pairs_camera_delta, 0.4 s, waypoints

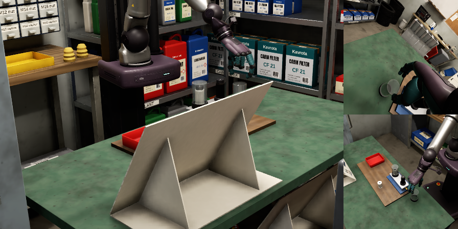R 251 -152 1879, 3 94 35, 77 20 -60, 57, tips 15 11 124, 24 83 125, 6 83 125, -10 40 64, -21 39 58. Base. Camera 629, -3 -94 -34

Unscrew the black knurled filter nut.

position x=-8 y=-26 z=-19 rotation rx=+1.1 ry=+36.7 rz=+13.1 grip=+1 thumb thumb_x=+0 thumb_y=+0 thumb_z=+0 index index_x=+0 index_y=+0 index_z=+0 middle middle_x=+0 middle_y=+0 middle_z=+0 ring ring_x=+0 ring_y=+0 ring_z=+1 little little_x=+0 little_y=+0 little_z=+1 | base forward=+0 left=+0 turn_left=+0.0
